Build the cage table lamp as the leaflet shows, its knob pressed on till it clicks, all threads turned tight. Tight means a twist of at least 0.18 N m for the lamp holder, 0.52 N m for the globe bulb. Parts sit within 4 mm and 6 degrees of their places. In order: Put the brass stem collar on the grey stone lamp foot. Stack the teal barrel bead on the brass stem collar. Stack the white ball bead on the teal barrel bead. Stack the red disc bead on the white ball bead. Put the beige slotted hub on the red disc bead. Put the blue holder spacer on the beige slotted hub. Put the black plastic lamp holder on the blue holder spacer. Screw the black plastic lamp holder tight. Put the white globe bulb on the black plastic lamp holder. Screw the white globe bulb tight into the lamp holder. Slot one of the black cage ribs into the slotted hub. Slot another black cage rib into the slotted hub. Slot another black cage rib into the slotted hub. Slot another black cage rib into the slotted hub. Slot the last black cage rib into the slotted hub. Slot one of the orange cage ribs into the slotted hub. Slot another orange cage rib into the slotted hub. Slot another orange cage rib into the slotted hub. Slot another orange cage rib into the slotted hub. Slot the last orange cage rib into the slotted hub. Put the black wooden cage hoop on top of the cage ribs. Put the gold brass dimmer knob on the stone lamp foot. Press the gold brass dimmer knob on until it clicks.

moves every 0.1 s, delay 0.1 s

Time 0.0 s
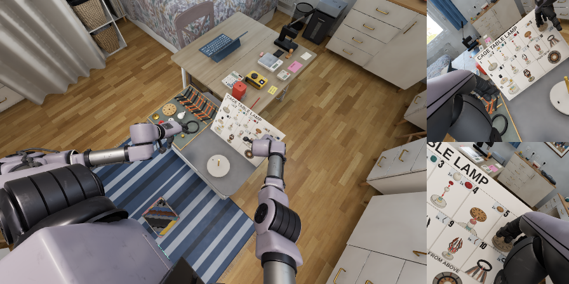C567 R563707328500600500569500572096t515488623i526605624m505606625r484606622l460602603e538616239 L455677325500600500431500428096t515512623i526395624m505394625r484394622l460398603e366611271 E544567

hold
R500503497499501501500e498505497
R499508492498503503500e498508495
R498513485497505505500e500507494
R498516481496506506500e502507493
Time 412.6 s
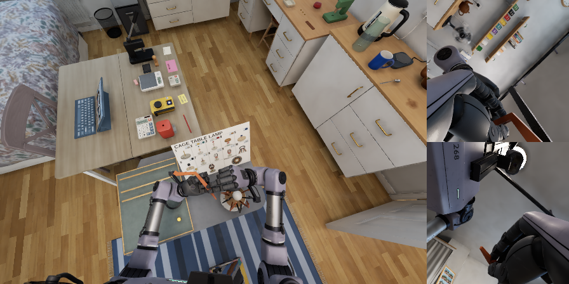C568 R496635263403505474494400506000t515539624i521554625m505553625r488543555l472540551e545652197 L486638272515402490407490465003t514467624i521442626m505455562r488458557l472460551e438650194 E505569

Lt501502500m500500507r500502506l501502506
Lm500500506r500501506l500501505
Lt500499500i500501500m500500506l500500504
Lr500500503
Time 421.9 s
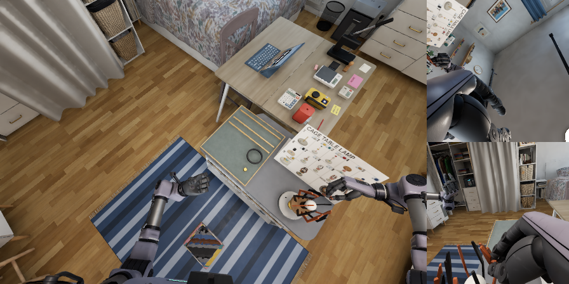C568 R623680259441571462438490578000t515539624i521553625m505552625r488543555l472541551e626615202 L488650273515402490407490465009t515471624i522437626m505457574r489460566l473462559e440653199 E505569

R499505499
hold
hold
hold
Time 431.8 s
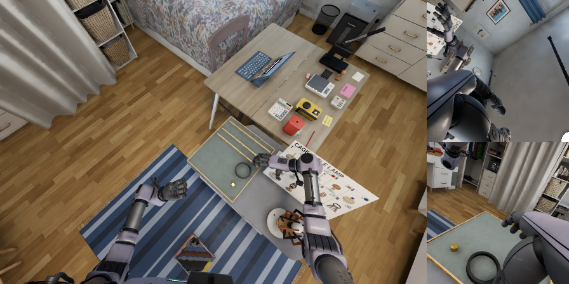C569 R568712290472595484415482549096t515468611i528625611m505626612r482626609l457618591e584646214 L467652265514402490407490465009t515470624i522437626m505457574r489460566l473462559e423649195 E505569

R459530516510496491500
R462533514510496490500
R466534513510496490500
R474532509508496492500
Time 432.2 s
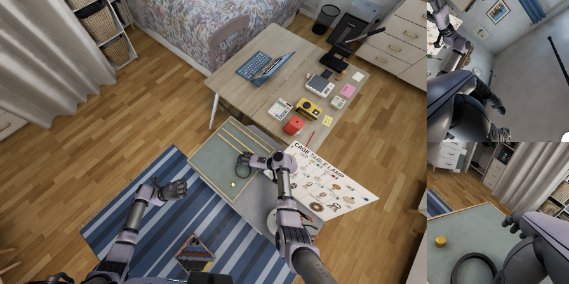C569 R551726297485599497410488541096t515468611i528625611m505626612r482626609l457618591e566650219 L467652265514402490407490465009t515470624i522437626m505457574r489460566l473462559e424649195 E505569

R484526505505498495500
R493518503503499497500
R498510500
R500502500
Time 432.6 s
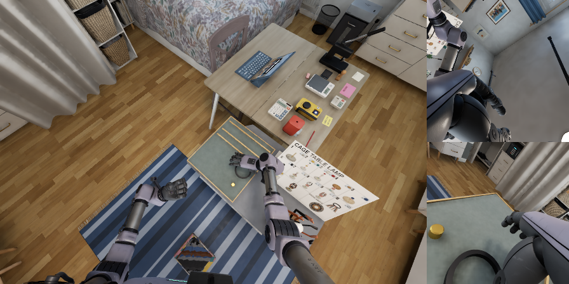C569 R545737299492600503408491537096t515468611i528625611m505626612r482626609l457618591e557649225 L467652265515402490407490465009t515470624i522437626m505457574r489460566l473462559e424649195 E505569

hold
hold
hold
R499508501
R498516501
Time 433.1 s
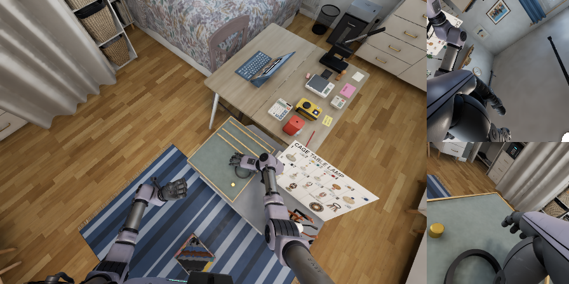C569 R545737299492600503408491537096t515468611i528625611m505626612r482626609l457618591e557649225 L467652265515402490407490465009t515470624i522437626m505457574r489460566l473462559e423649195 E505569

R497518501500501500500
R498518501
R498516500
R499511501t500501501i500499501m500498501r500497502l501498502
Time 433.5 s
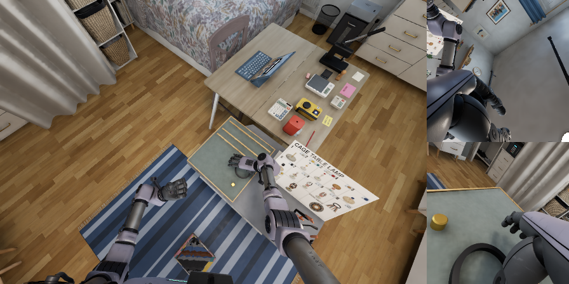C569 R544745300492600503408491538096t515468611i528625611m505626612r482626609l457618591e558646232 L467652265515402490407490465009t515470624i522437626m505457574r489460566l473462559e423649195 E505569

R499506500t500504505i499495504m500495504r501493505l501495505
Rt500509506i499492506m500492506r501490507l502492507
Rt500505505i499490508m500490508r501489507l502491507
R500500500t500498497i499489507m500489507r501489507l502490507
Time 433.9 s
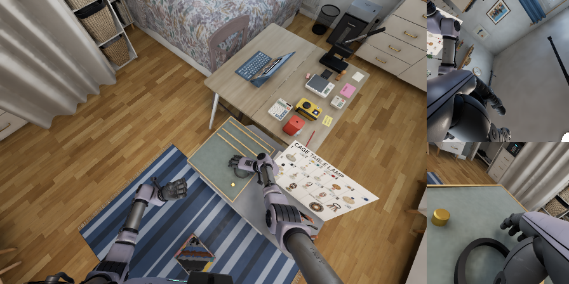C569 R544747300492600503408491538096t515473616i527619616m505620617r483618615l458611597e558644237 L467652265515402490407490465009t515470624i522437626m505457574r489460566l473462559e423649195 E505569

Ri499489507m500489507r501489506l502491506
Ri499489505m500489504r501489504l502492505
Rt500499499i499489503m500489502r501489502l502492504
Ri499488502m500488501r501490500l502493504
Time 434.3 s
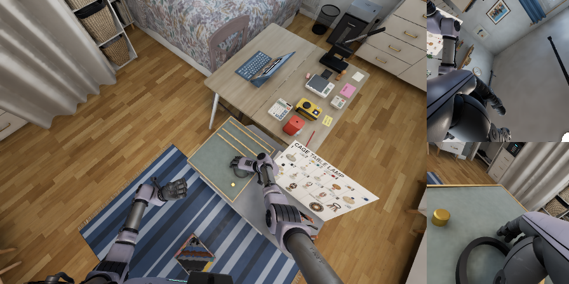C569 R544747300492600503408491538096t515470612i526605625m505606625r484604622l461600604e558644237 L467652265515402490407490465009t515470624i522437626m505457574r489460566l473462559e423649195 E505569

Ri500498500m500494501r500496500l500498501
Rm500495500r500497500l500499501
Ri500499499r500498500l500499501
Rt500502501i500499500m500499500
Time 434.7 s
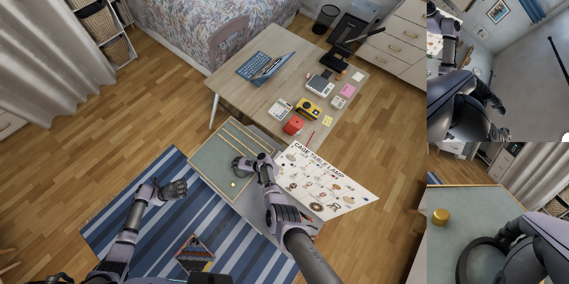C569 R544747300492600503408491538096t515470612i525599626m505596625r485597622l462595607e558644237 L467652265515402490407490465009t515470624i522437626m505457574r489460566l473462559e423649195 E505569

Rt500507505i500496500m500499500
Rt500502503i500499500
Rt500505504i500498500
Rt500506503
Rt500509504
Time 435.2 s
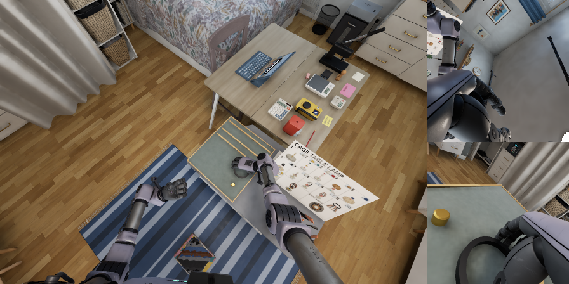C569 R544747300492600503408491538096t515473616i525595626m505595625r485595622l462592608e558644237 L467652265515402490407490465009t515470624i522437626m505457574r489460566l473462559e423649195 E505569

hold
Rt500501501i500497500m500498500r500497500l500499500
Rt500498498i500496500m500497500r500495500l501497501
Rt500502501i500495500r500501500l499502499
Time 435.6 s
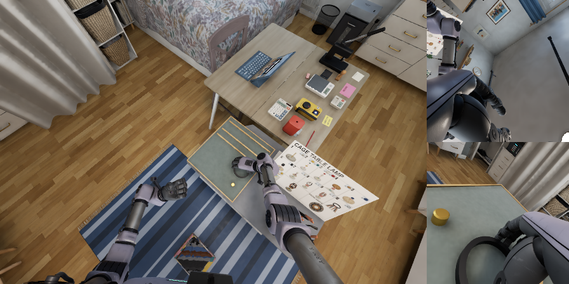C569 R544747300492600503408492538096t515477619i525594626m505595625r485594622l463592608e558644237 L467652265515402490407490465009t515470624i522437626m505457574r489460566l473462559e423649195 E505569

Rt500506503
Rt500509504i500497500m500499500
Rt500509503i500494500m500494500r501491500l501496501
Rt500513503i499488500m500490500r501489500l501494501
